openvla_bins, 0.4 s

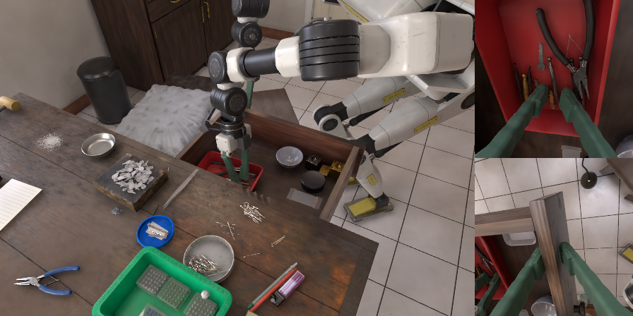R 20 -152 1081, -3 83 56, 51 -47 72, 18. L 8 60 965, 12 84 52, 63 -47 62, 18. Camera 762, -5 -69 -72

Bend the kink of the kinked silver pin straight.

128 128 128 128 128 128 17 132 131 128 128 128 128 37
